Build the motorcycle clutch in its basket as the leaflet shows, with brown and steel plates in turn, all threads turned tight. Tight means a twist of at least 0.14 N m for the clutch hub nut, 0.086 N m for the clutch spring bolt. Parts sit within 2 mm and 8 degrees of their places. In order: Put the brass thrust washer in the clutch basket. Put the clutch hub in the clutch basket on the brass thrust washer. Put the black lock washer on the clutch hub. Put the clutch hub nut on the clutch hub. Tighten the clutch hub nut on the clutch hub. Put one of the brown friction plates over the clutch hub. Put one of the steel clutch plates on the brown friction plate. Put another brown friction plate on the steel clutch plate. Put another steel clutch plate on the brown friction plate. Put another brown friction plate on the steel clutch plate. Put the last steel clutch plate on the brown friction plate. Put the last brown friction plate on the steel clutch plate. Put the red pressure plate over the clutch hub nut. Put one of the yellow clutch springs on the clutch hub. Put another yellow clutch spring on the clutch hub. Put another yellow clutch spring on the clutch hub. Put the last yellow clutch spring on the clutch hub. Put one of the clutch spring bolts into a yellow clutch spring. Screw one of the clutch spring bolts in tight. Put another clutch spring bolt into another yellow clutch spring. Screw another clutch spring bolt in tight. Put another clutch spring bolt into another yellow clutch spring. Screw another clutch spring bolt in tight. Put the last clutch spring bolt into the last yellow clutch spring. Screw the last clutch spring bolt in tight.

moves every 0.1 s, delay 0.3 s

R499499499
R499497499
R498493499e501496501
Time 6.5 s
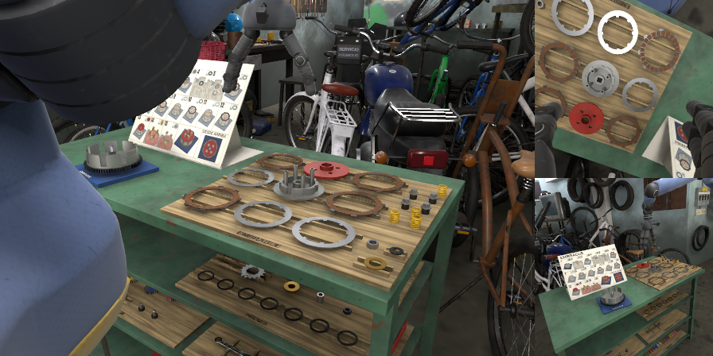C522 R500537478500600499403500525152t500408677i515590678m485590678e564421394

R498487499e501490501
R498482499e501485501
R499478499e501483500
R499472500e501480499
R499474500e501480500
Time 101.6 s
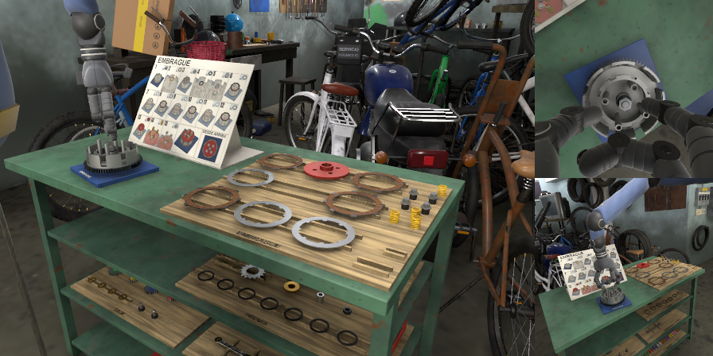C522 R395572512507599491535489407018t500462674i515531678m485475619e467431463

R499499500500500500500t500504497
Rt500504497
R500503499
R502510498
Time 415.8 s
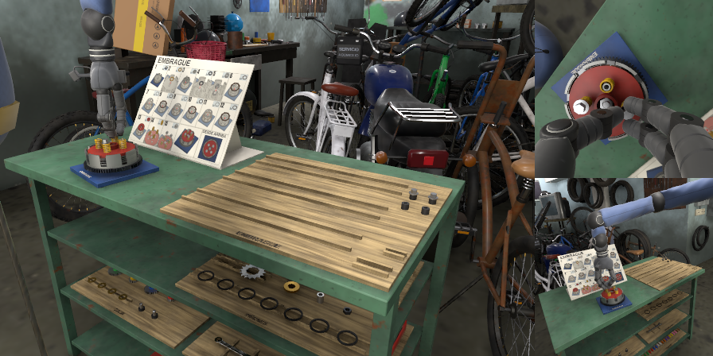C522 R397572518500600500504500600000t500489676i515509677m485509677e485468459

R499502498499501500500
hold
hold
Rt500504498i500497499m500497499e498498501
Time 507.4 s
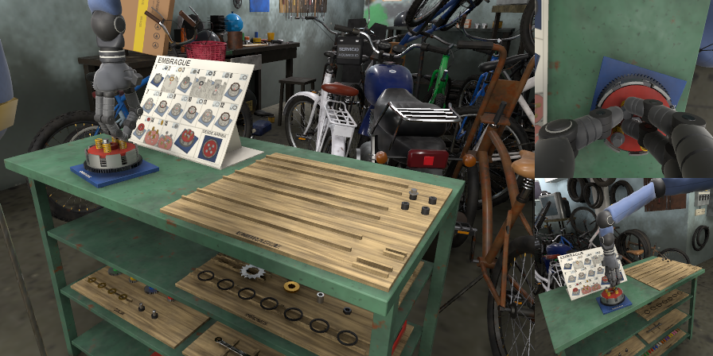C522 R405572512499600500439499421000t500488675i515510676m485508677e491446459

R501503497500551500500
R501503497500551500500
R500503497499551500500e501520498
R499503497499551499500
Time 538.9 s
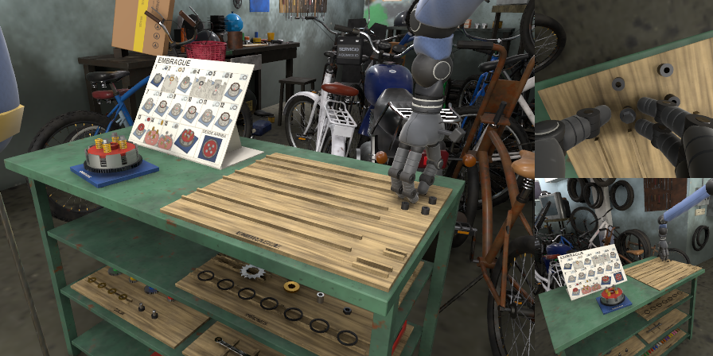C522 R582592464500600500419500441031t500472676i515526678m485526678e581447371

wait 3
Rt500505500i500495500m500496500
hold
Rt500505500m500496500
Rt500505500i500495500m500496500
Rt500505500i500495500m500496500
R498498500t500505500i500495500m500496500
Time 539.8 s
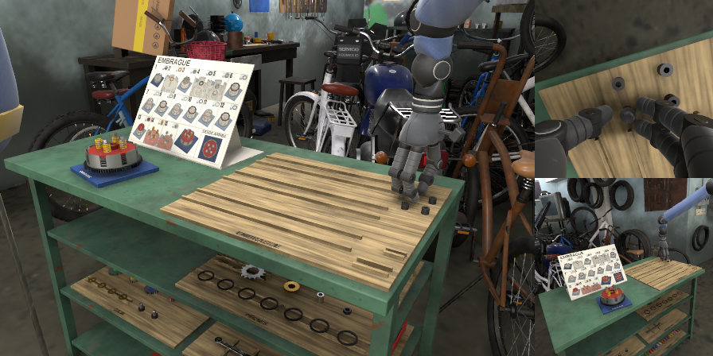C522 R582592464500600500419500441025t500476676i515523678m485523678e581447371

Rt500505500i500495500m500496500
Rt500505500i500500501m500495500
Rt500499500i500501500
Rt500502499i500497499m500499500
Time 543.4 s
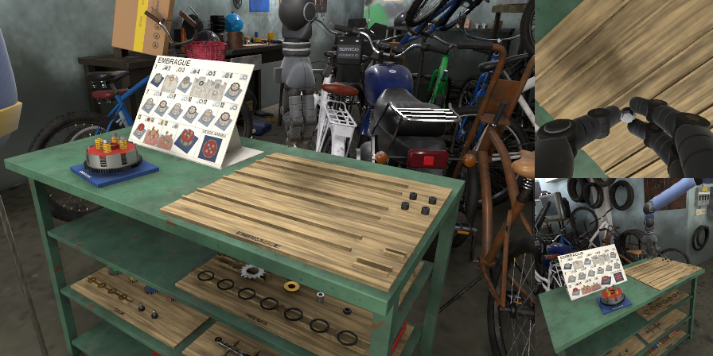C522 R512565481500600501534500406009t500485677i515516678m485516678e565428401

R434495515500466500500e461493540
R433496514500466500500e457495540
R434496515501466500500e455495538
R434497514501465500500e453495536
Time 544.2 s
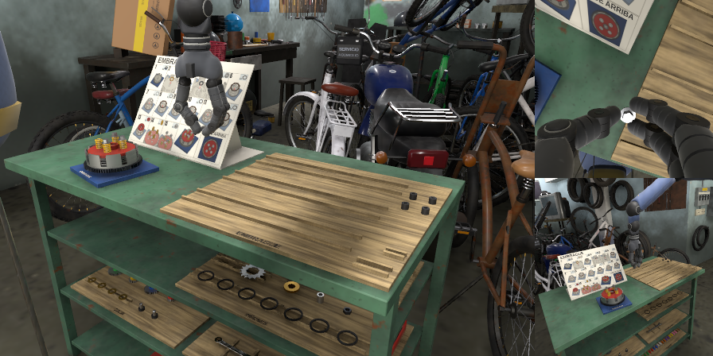C522 R457564494500600502598500480009t500485677i515516678m485516678e530421436

R434499514501466499500
R434500514501466500500e439496523
R436501514501467500500
R442503513501476500500
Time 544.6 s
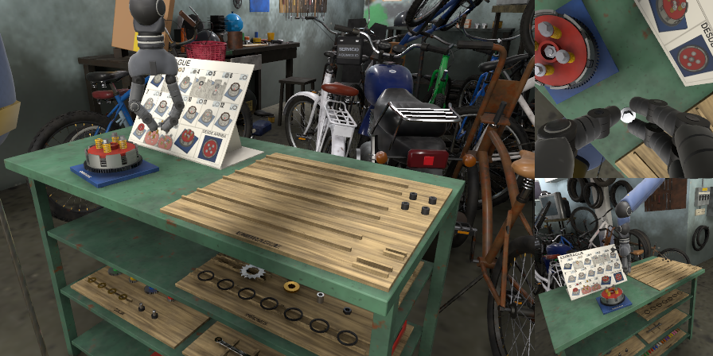C522 R430563501500600502595499530009t500485677i515516678m485516678e507419450

R450506511501487500500
R460508508501495500500
R469509506
R480508504
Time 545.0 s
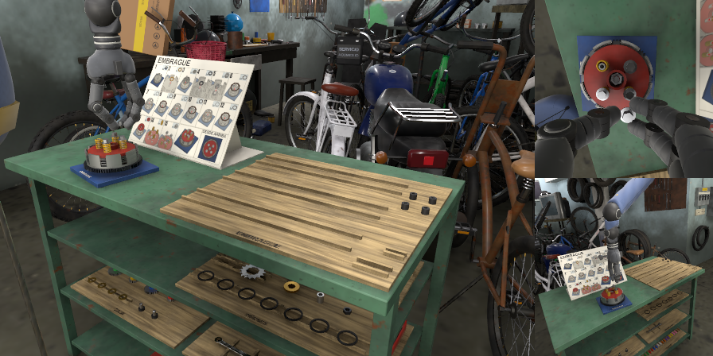C522 R403564507500600502573499568009t500485677i515516678m485516678e481417458

R488508502
R495505501
hold
hold
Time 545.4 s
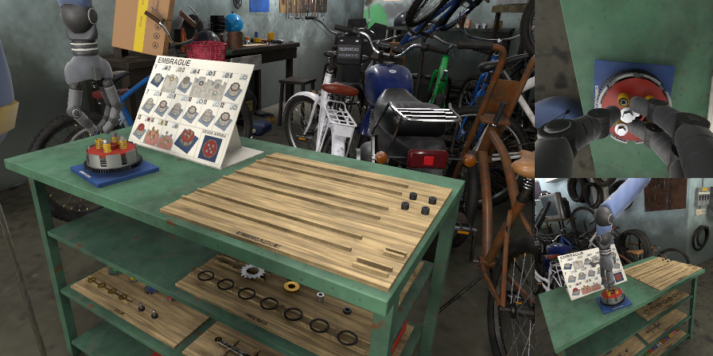C522 R390568510500600502570498571009t500485677i515516678m485516678e469422462

hold
hold
hold
R499499499
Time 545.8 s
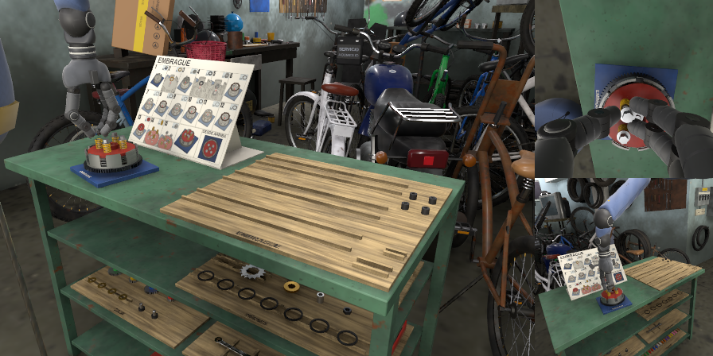C522 R389570511500600503570498571009t500485677i515516678m485516678e468423462

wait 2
R499501498
R499503498
R499504498
R499504499
R499503499
R499503499
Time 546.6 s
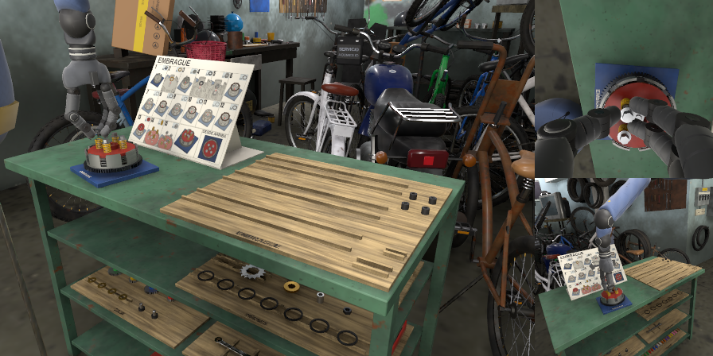C522 R389571510500600503570498571009t500485677i515516678m485516678e468424462

R498502499
R498502499
hold
hold
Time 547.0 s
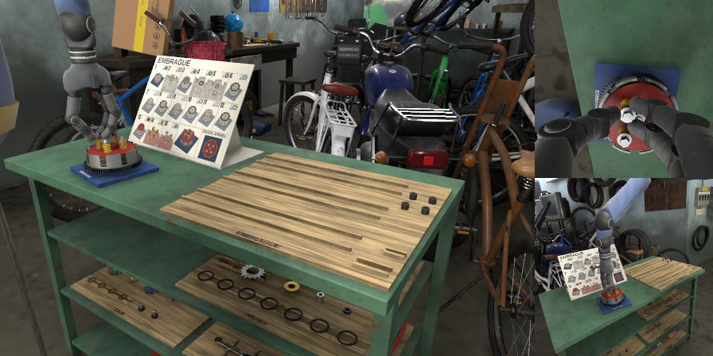C522 R389573510500600503570498571009t500485677i515516678m485516678e468425462

R499500499
hold
hold
hold
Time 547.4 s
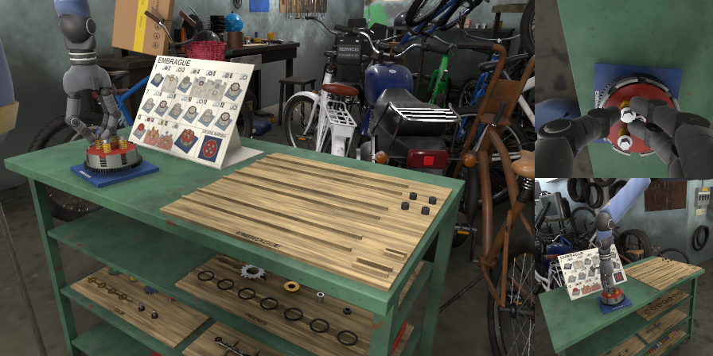C522 R389573510500600503570498571009t500485677i515516678m485516678e467425463

hold
R499500499
hold
R499500499
R500500499
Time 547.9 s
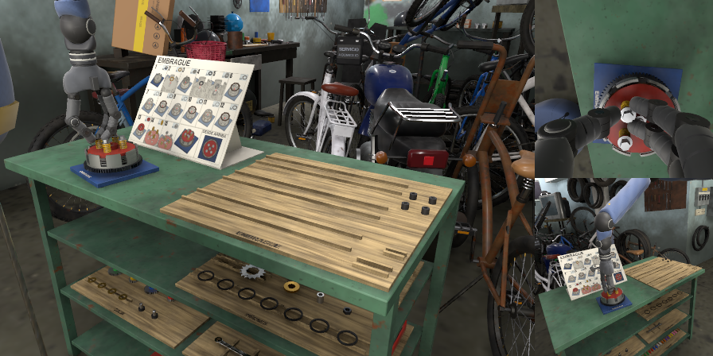C522 R389574510500600503570498571009t500485677i515517678m485516678e467426463

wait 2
Rt500503499i500496499m500499500
Rt500501500i500499500m500501500
Rt500498500i500502500m500502500
R499500499t500497500i500503500m500503500
Rt500497500i500503500m500503500
hold
Ri500502500m500499500
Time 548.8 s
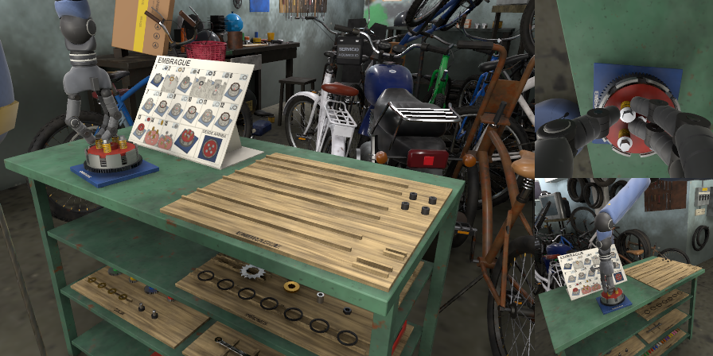C522 R389574510500600503570498571012t500483677i515518679m485517678e468426463

Rt500498500i500500499m500499500
R499497500499500500500
R499494501498500500500m500501500
R499493501498506500500i500499500
R498494500499518500500
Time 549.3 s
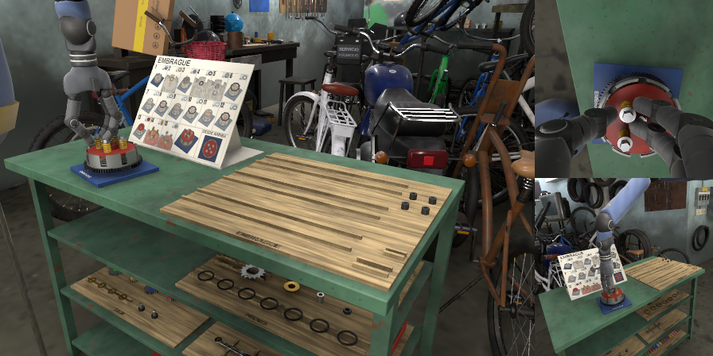C522 R389574510500600502570498571017t500480677i515521678m485518678e467426463

R499497500499520500500
R499498500500512500500
hold
R499498499500500499500
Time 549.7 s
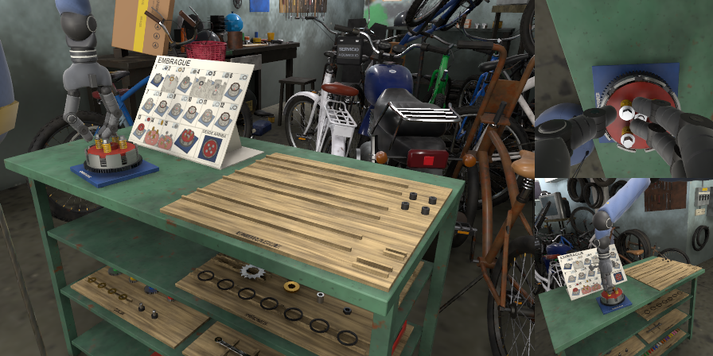C522 R388572510500600500581500559018t500479677i515520678m485519678e468427463

hold
hold
Rt500506499i500495500m500496500
hold
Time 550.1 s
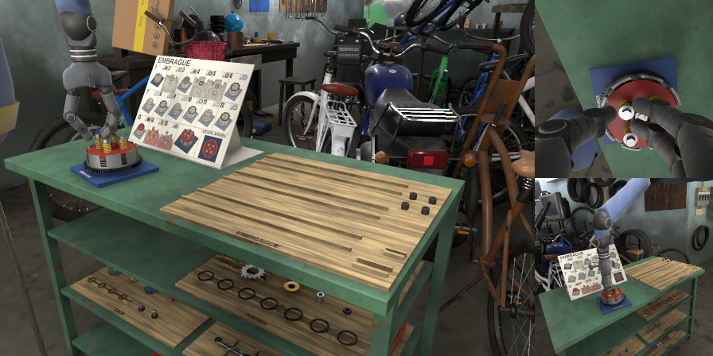C522 R389572511500600500584500555018t500479677i515519678m485519678e469428463

Rt500506500i500495500m500496500
Rt500505500i500495500m500496500
Rt500499500i500495500m500496500
Rt500499500i500494500m500496501
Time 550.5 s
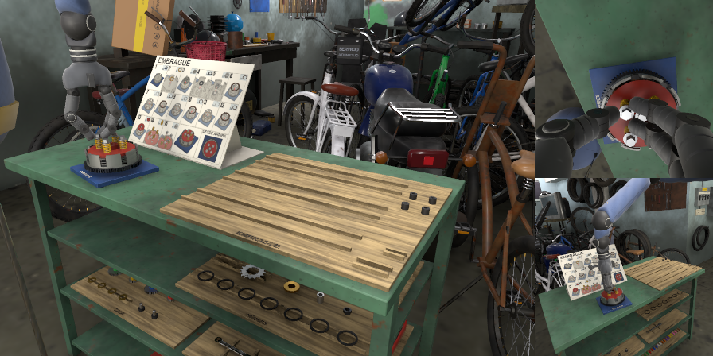C522 R389572511500600500584500555009t500484676i515516678m485516678e468428463

R499500499i500494499m500495500
Ri500494499m500495500
Rt500502499i500497499m500498499
Rt500505498i500496498m500497498
R498500499500510500500t500506498i500495498m500497498
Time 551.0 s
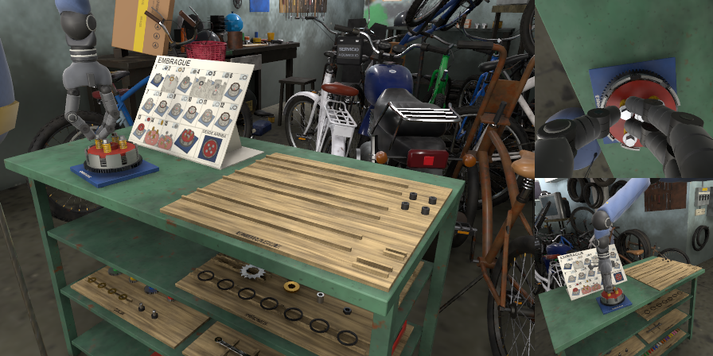C522 R389572511500600500584500555004t500484677i515510679m485511679e468428463

R497500499500527501500
R498501500500542501500
R499502501500550500500t500504499i500497499m500496499
R499501501500554500500t500505498i500497499
R499501500500555500500t500506498i500496499m500496499
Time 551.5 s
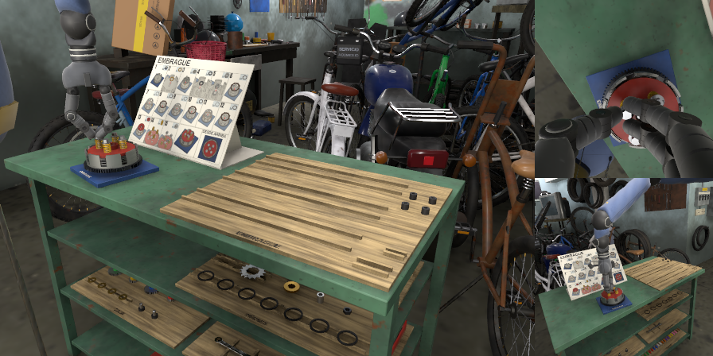C522 R388571511500600500595500532000t500487676i515508678m485510677e470430463

R499502500500554501500t500507497i500495498m500495498e509524500
R499502500500553501500
R500502500500552500500
R500502500500552500500
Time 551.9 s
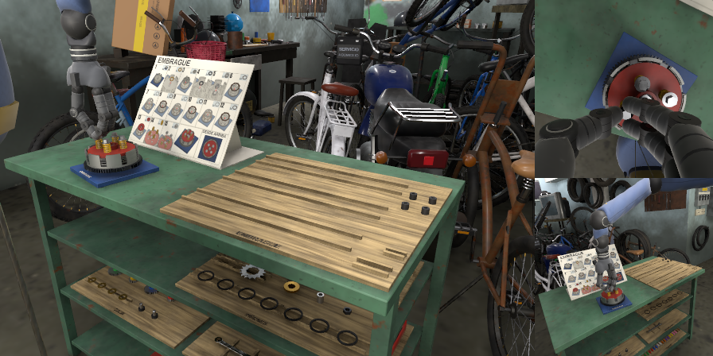C522 R389571512500600500591500458000t500487676i515507678m485509677e474440463

R500502500500553500500
R501502500500553501500
R501502499500553501500
R501502499500553500500e504520498
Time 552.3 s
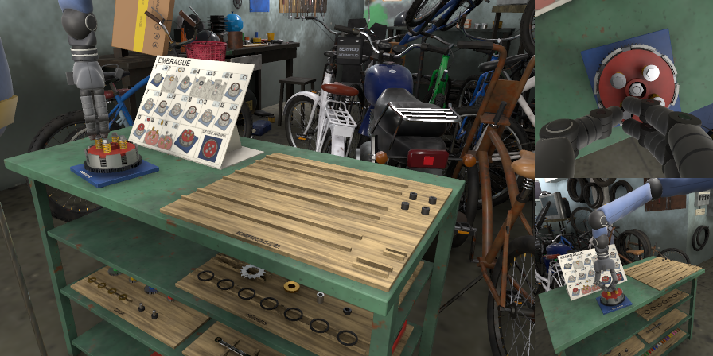C522 R389571512500600500537500407000t500488676i515507677m485509677e477448463

R500502499500552500500
R500502498500551500500
R501502498500551500500
R501502498500551500500
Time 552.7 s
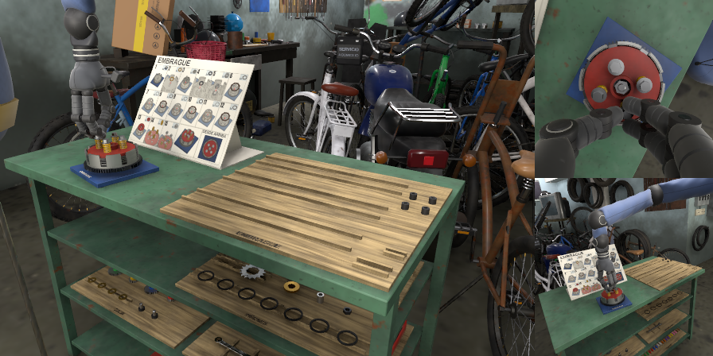C522 R390571512500600500463500407000t500488676i515507677m485509677e480457462

R500502497500551500500
R500502497500551500500e500516498
R500502497500551500500
R499502497500550499500e498508499
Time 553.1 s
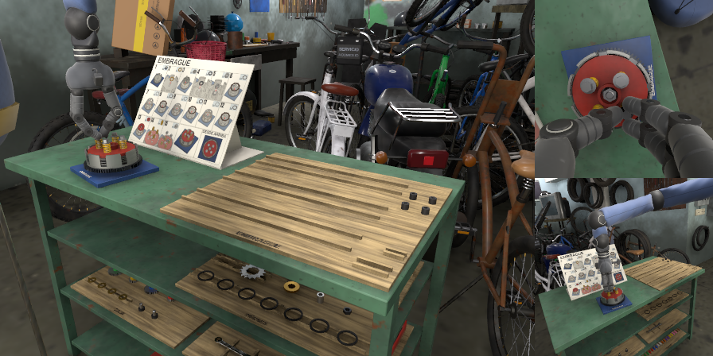C522 R390571512500600500411499455000t500488676i515507677m485509677e482464460

R499502497500549499500e497504500
R499502497500549500500e499502500
R499502497500549500500e499503500
R499502497500549500500e498504500
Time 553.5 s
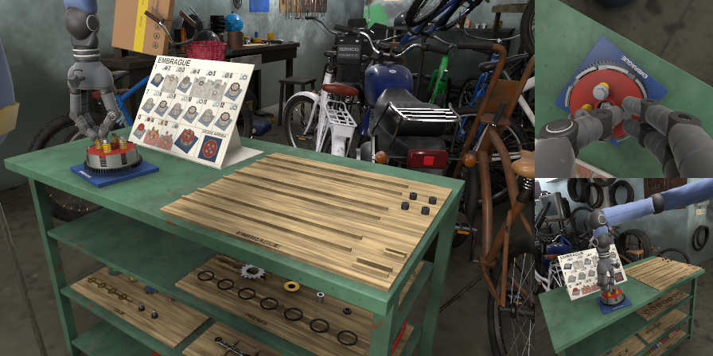C522 R390572511500600500403500526000t500488676i515507677m485509677e483469460

R498502497500549500500e498503500
R498502498500550500500e498502500
R498502498499551500500e495503501
R498502498499551500500e495503501
